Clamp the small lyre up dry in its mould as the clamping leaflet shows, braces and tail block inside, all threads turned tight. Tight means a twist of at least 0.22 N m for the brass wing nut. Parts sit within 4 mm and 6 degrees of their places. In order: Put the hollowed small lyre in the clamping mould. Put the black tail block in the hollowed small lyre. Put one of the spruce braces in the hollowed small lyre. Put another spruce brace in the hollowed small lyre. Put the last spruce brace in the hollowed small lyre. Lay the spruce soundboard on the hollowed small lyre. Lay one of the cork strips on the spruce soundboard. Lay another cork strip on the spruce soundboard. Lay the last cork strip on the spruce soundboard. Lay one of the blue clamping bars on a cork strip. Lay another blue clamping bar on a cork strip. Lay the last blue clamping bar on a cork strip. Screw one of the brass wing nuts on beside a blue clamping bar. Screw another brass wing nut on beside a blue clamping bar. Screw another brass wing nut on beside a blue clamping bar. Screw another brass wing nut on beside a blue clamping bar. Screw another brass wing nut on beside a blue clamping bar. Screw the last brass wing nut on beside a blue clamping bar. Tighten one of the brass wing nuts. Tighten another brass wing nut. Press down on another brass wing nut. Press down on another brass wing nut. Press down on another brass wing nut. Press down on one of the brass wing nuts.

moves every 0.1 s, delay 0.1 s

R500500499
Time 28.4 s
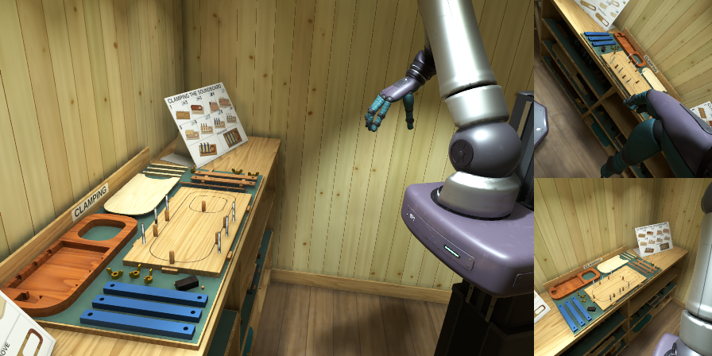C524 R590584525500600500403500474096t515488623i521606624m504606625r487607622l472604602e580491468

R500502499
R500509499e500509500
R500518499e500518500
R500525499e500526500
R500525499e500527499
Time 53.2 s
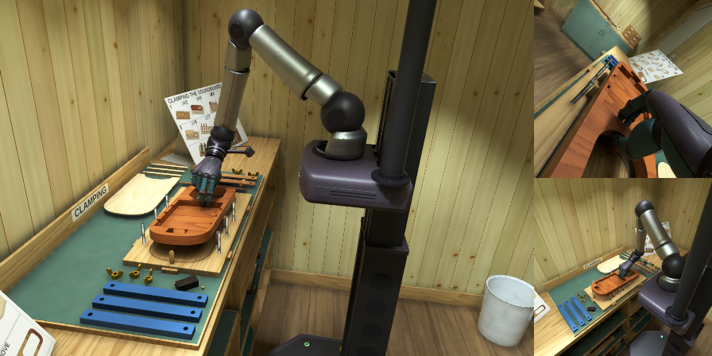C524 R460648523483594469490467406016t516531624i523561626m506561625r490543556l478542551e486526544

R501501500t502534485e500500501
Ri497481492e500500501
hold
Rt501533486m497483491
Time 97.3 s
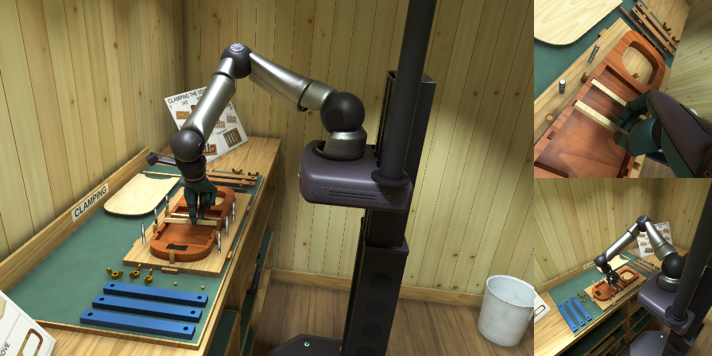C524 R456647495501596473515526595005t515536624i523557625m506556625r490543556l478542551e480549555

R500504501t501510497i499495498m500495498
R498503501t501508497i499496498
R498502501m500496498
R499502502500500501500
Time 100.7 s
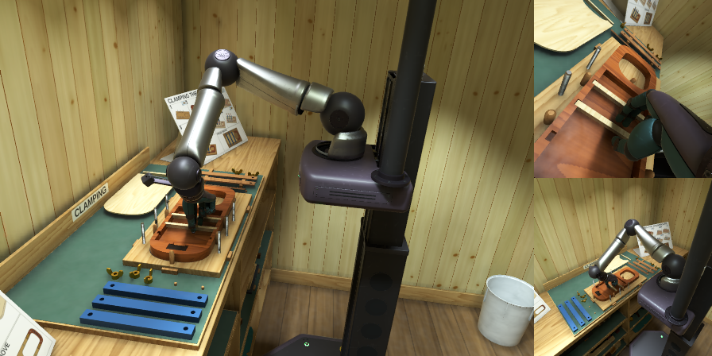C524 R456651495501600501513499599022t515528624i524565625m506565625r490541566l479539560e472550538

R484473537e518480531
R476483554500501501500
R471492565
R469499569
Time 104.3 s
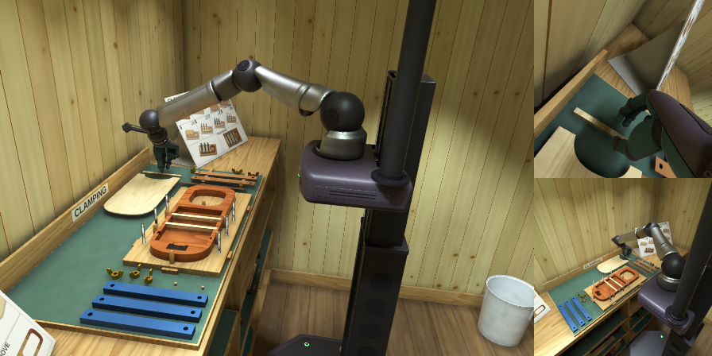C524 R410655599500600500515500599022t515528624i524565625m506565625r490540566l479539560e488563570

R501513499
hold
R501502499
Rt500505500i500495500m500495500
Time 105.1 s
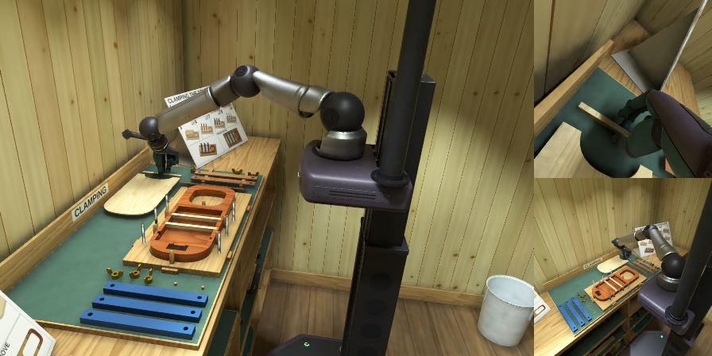C524 R410659598500600500515500599012t515532625i524559625m506559626r490540566l479539560e487565570

Rt501506498i500497499m500497498
Rt502518494i498492497m499492496r500500498l500501498
Rr500500497l501500497
Rt502521492i498489496m499489495l501501497
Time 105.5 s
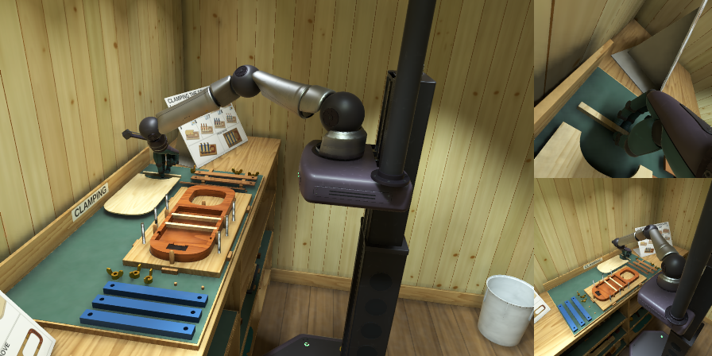C524 R410659599500600500515500599005t515536624i523557625m506557625r490541564l479539558e487566570

Rt503524490i498487495m499488494r500500497l501501497
Rt503523491m500489495r500500497
Rt502521492i498489496l500500498
Rt502519492i498490496m500491496r500500497l500500498
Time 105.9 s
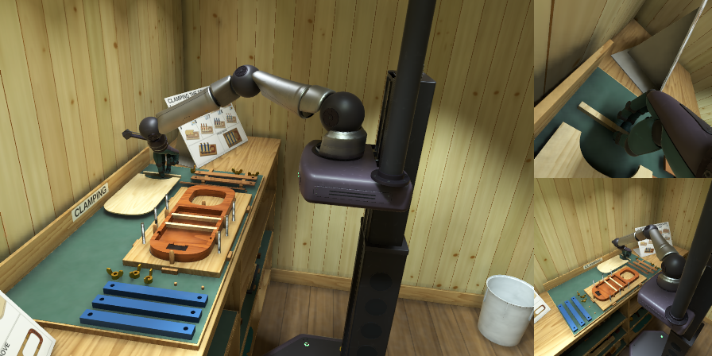C524 R410659599500600500515500599004t515537624i523556625m507556625r490540561l479540555e487566570

Rt501515495i499493498m499493497l500500498
Rt501512496i499494498m499494498r500501497l500501498e497495495
Rt501510497i499495498m499495498l500501498e492488488
Rt501509497i499496498m499496498e489482482
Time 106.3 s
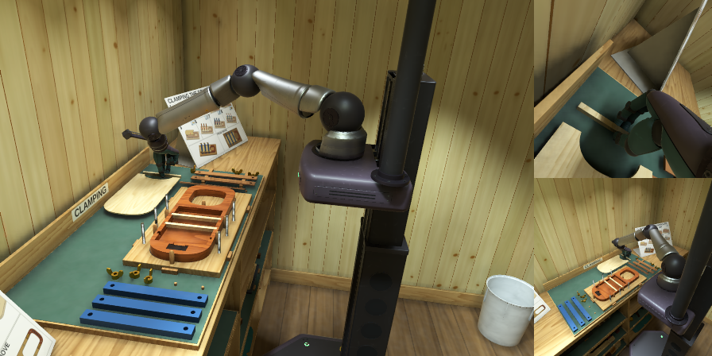C524 R410659599500600500515500599005t515536624i524557625m506557625r490541557l478541552e486564569

Rt500507498r499501499l500501499e487481479
Ri499496499m500496498e486481476
Rt501510497i499494498m500494498r500501499e486483475
Rt501513496i499493498m500493497r500501499e487485474
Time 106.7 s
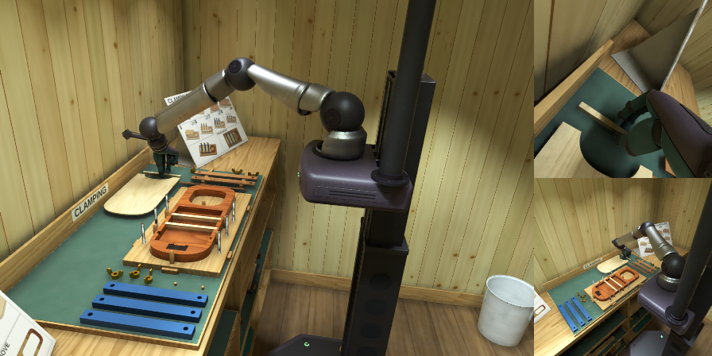C524 R410659599500600500515500599006t515536624i523557625m506557625r490542556l478542551e482558562

R501497500t501512496
R501495500t501511496i499494498m500494497e494492487
R501487500t500510497
R501478500t500509497i499495498m499495498
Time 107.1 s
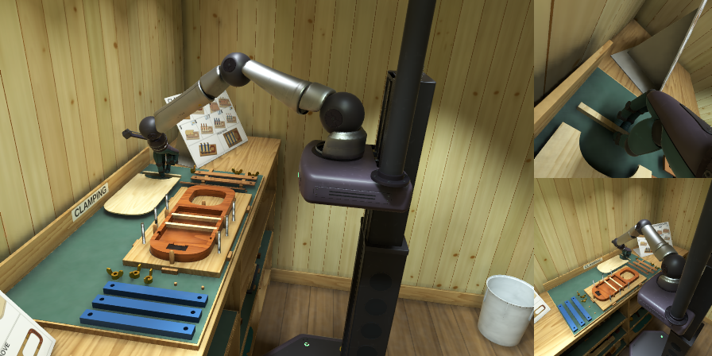C524 R410658598500600500515500599005t515536624i524556625m507556625r490543556l478542551e480554557

R505469494499491500500
R511462485498479500500i499496498
R520465472497467499500t501510497m500495498
R527473460497461499500t501511497
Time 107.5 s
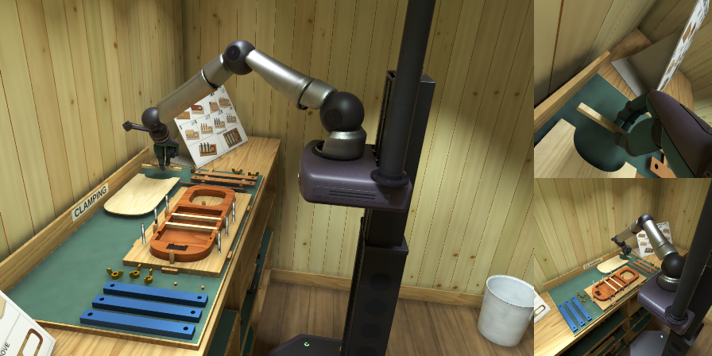C524 R412648595500600499499501600006t514536624i523556625m506556625r490543556l478542551e485541558

R532484451496458498500t501512496i499494498m500494497
R535492446496456498500t501513496
R536497444496456497500
R537499445497456497500t501512496
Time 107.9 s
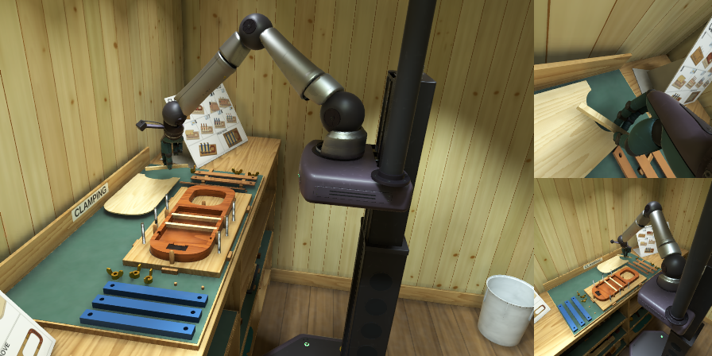C524 R422644579503600496454505589005t514536624i524556625m506556625r490543556l478542551e495525557

R536499444497456497500
R536499445497456497500
R536500444497456496500
R536500444498456496500t501511496i499495498
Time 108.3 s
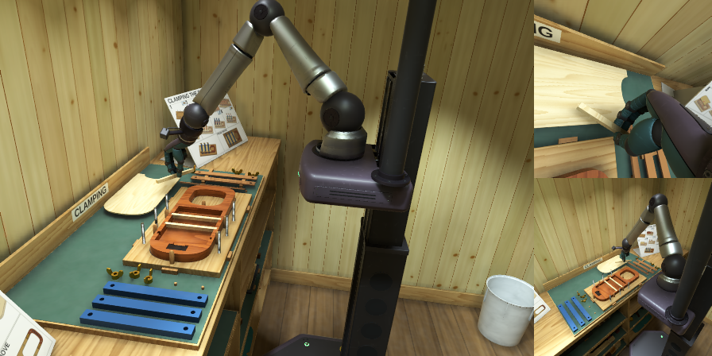C524 R432644561509600496418509557005t514536624i524556625m506556625r490543556l478542551e502517556

R536500444499456496500
R536500444499455496500
R534499443500455496500t501513496i499494498
R531498442500456496500t501515495i499493498m499492497
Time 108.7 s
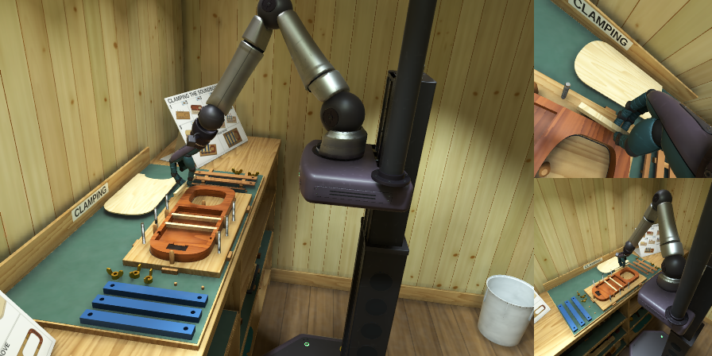C524 R442644544514599501402514512005t515536624i524556625m506556625r490543556l478542551e506512555

R526497439501456496500t501516494m499492496
R522496438501456496500t501515495
R516495436502456496500t501513496m500493497
R512494436502456496500i498494498m500494497e483487442
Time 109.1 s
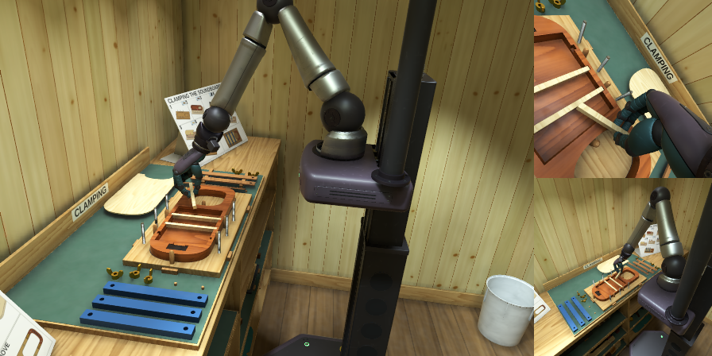C524 R449643525515598510408518466005t514536624i524556625m506556625r490543556l478542551e503508545

R507493435503456497500t501512496e484489436
R504492435503456497500t501511497i499495499m500495498
R501491435503456498500t501510497i499495498
R501492435503456498500t501509497i499496498m500496498
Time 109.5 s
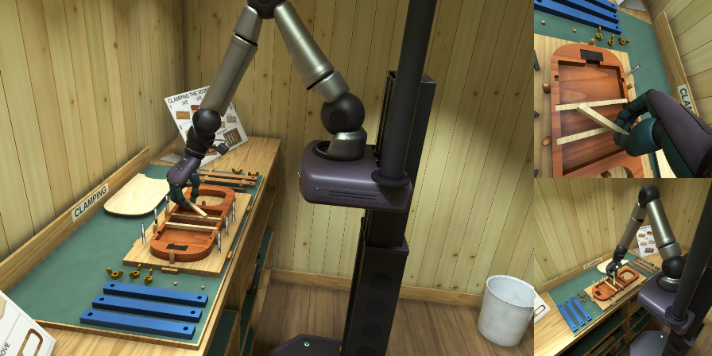C524 R449641504511597520435523427006t514536624i523556625m506556625r490543556l478542551e498505526

R501495438503458499500t501507498i499497498m500497498
R501500442503460499500t500506498i500497499
R501508455503468500500t501508498i500496499m499496498
R501516470502477500500t501512496i499494498m499493497
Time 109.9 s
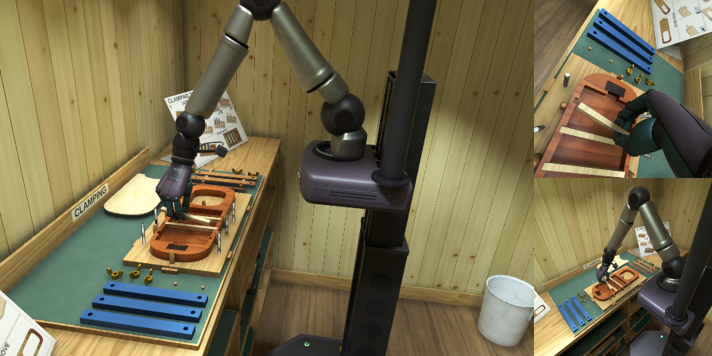C524 R448640486502596527472526408006t515535624i524557625m507557625r490543556l478542551e494507513

R502516485501487500500t501513496
R501511494i499493498
Ri499494498
hold
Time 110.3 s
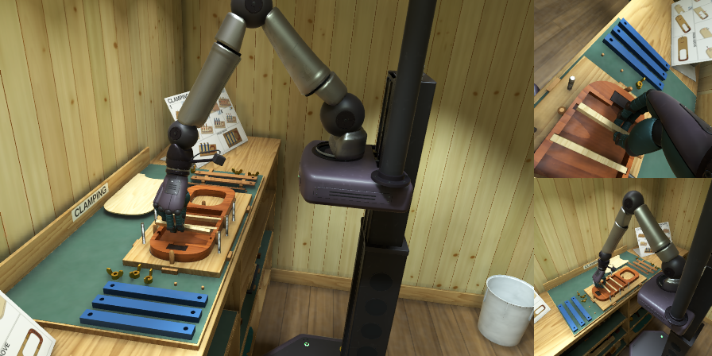C524 R448644482499596528483527405005t515536624i524556625m506556625r490543556l478542551e490511512

Rt501511497i499495498m500494498
Rt501510497m500495498
Rt501509497i499496498
Rt500508498i499497499m499496498
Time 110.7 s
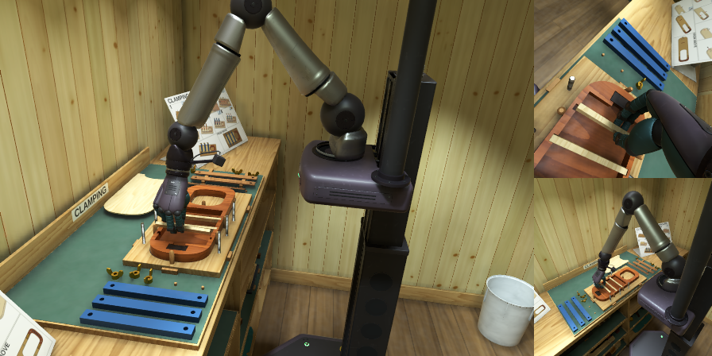C524 R448645482499596528483527405006t515535624i524556625m507556625r490543556l478542551e490511512

Rt500507498
R501499503t500508498
hold
Rt501507498
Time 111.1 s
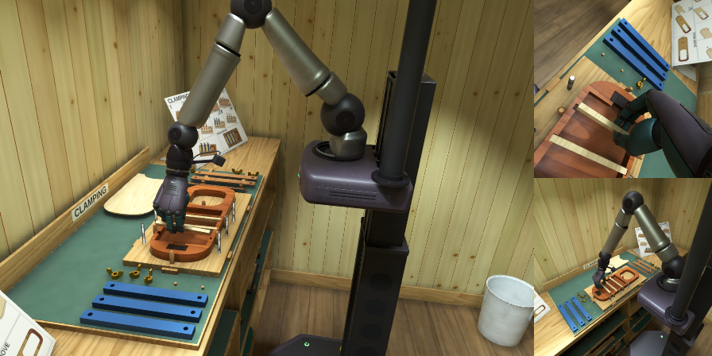C524 R448645482499596528483527405006t514535624i523556625m506556625r490543556l478542551e490511512

hold
Rt500506498m500497499r500500501
Rl501499501
hold
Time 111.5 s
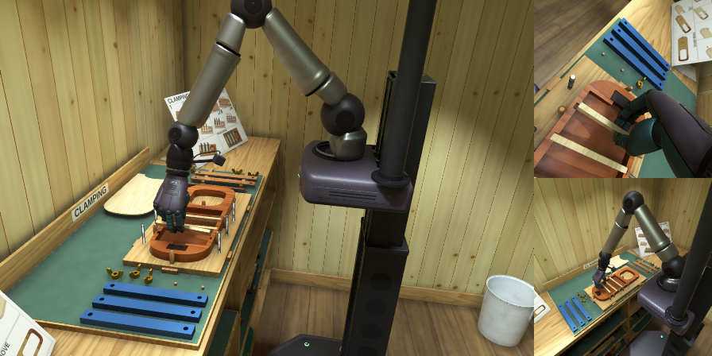C524 R448645482499596528483527405006t514535624i523556625m506556625r490543557l478542551e490511512

R502500501500499500500t500507498m500496498
R503502500501498500500t501508498
R504504500l500501499
R504505500502498499500r500501499
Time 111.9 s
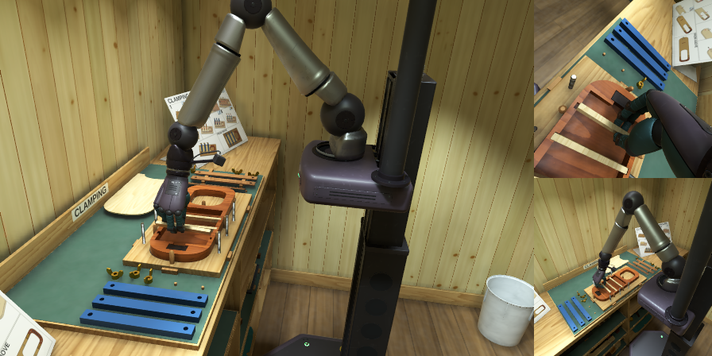C524 R449645482499596528484528405006t514535624i523556625m506556625r490542557l479541552e490511512

R503505500
R501505500
R501505500
R501505501
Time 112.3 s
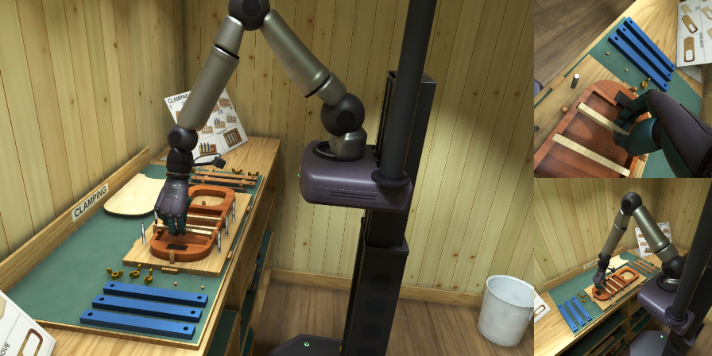C524 R449647482500595530486529405006t514535624i523556625m506556625r490543556l478542551e489512511

R501505501
R502504500t500507498m500497499r500499500l500499501
R504503500t500506498r500499501
R505502500
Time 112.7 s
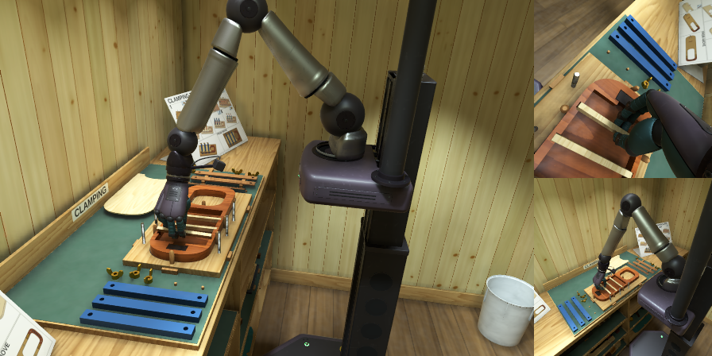C524 R449649482500595530486529405006t514535624i523556625m506556625r490542557l478541552e488513511

R504502500
R502502498499499499500
R501501496499498499500t501508498m500496498e497503494
R501501496497497499500t502509498r500501499e496504502
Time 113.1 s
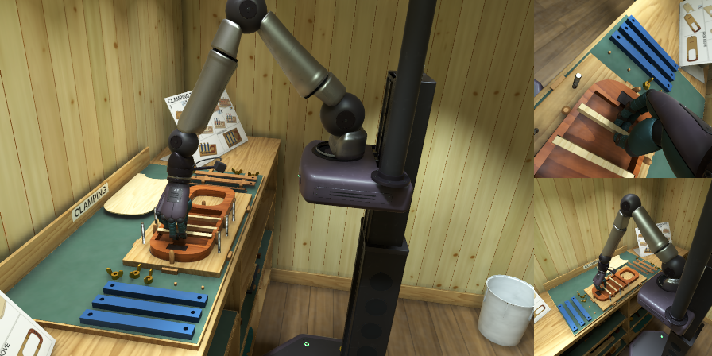C524 R449649481500596529486529405006t513535624i523556625m506556625r490542557l478541552e487514511

R501500499493498500500i500496499m500495498l500501499
R501500502489499500500m500496498
R501500504486499501500t502509498i500497499m500497499
R501501505484499501500t502507498i499499499m500499499
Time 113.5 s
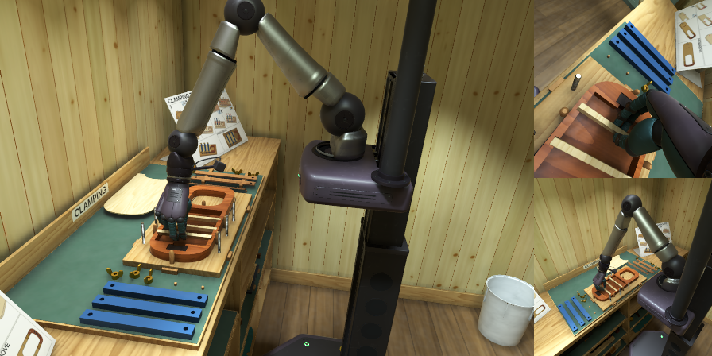C524 R449650481499598520488520403006t514534625i524555625m507555625r490543556l478542551e486516519

R501502506482500501500t501505498r500499501l501499501
R501502507484500501500t501504499i500499500m499499500r500499502l501499502
R501502506488501500500t501505499r500499503l501499503
R501502504t502509498i499496499m499496499
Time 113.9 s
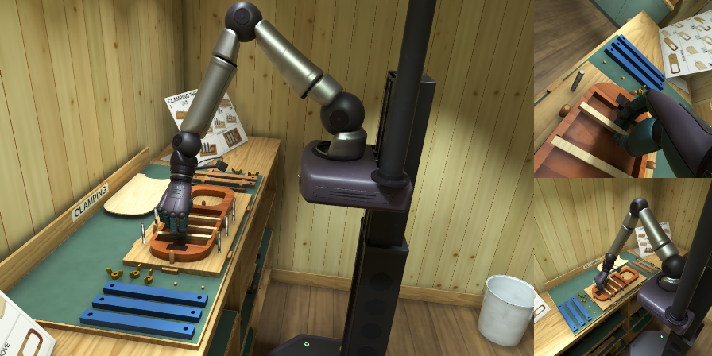C524 R449650482498600504488503401007t514535624i524557626m506557626r490542558l478541553e485522536

R500503502t502510497i499494498m500494497r499500500l501500500
R500503501499500499500t501505499i499497499m500497499r500500499l500500499
Rt500499500i501500500m500501500
Rt500497500i500503500m500503500
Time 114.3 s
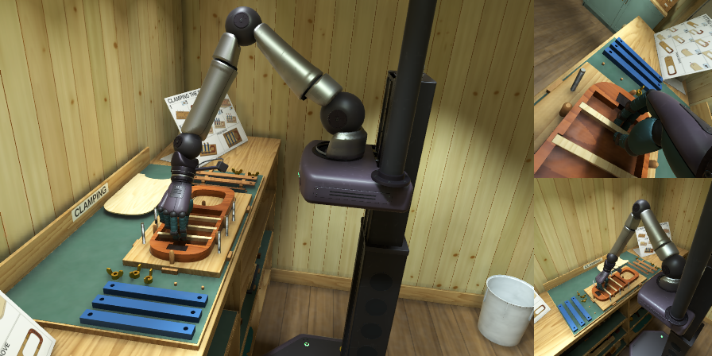C524 R449651482499600501488501401007t514535625i524557626m506557626r490542558l478541553e485524539

Rt500495500i500505500m500505500
Rt500492500i500509500m500508500r500500502l500500502
R501500500t500495500i500506500l501498503
Rt501498500l501498503
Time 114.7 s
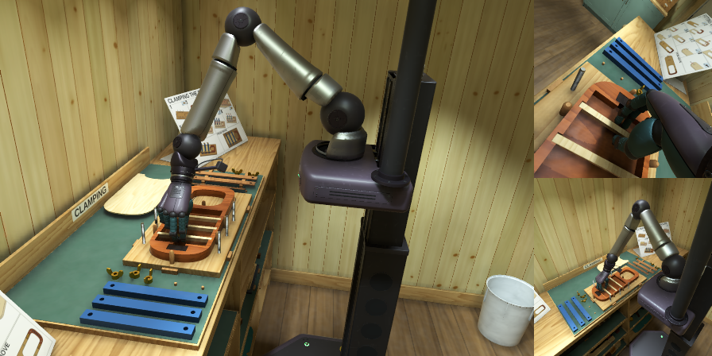C524 R449651482499600501488501401022t514528625i524565626m506564626r490542560l478540555e484524538

Rr500500502l501499503
Rl500500502
Rr499500502l500500502
Rr499500502l500500502
Rm500502500
Rr500500502
Rm500503500l500500501
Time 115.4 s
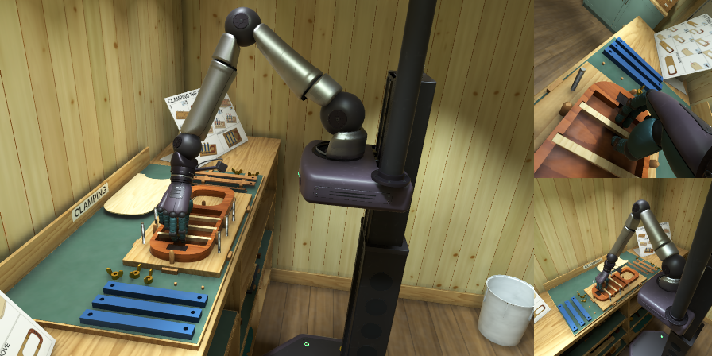C524 R449652482499600501488501401022t515528625i524565625m506564625r490542564l479539559e484524539

hold
R501495500501500500500r500499501
R500487500
R498480502503499500500m501503501
R495477504504499500500m500500501r500499501
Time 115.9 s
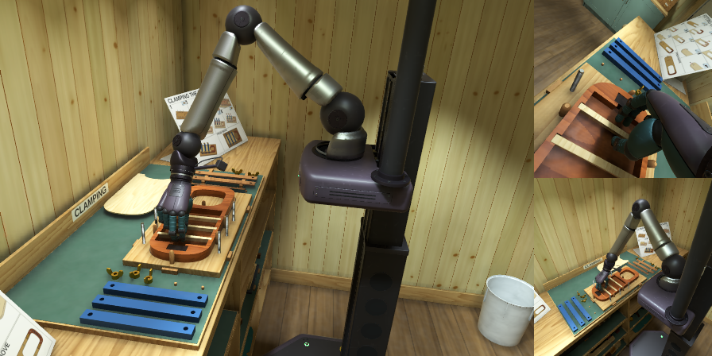C524 R449649482499600502488502401023t515528625i524565625m506567625r490541565l478539560e486521537

R495481505504499500500m500499500
R496488504503499500500m500498500
hold
Rm500499500
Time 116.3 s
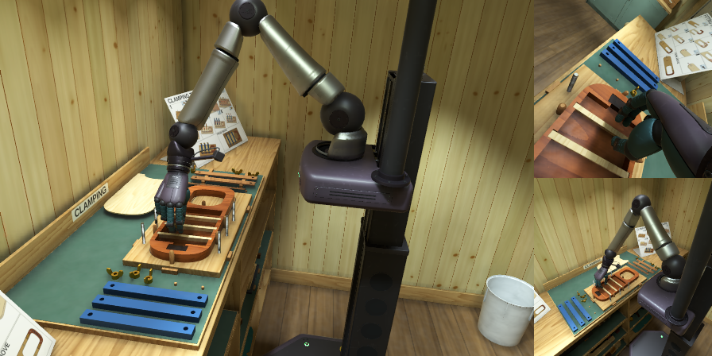C524 R447644483499600506489506401022t515528625i524565625m507566625r490540566l478539560e488517533

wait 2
Rt500499500i500502500
Rt500491501i499512502m499492494
Rt499477502i497526502m499479476
Rt500466499i494532499m500478459
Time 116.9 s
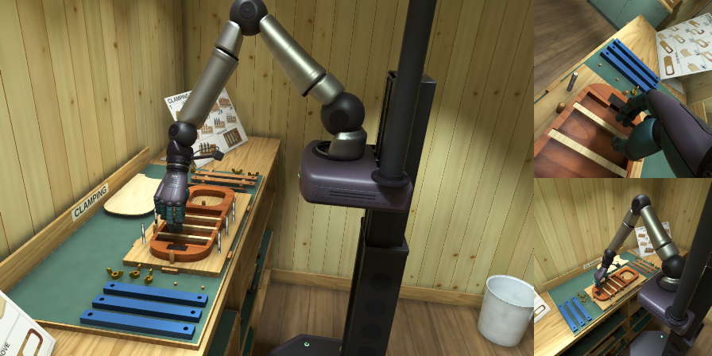C524 R447644483499600506490506401028t515523625i524573627m506560621r490540566l478539560e488517532

Rt501469497i495527496m501488462
Ri494515496m501500476
Rt500492498m500501489
hold
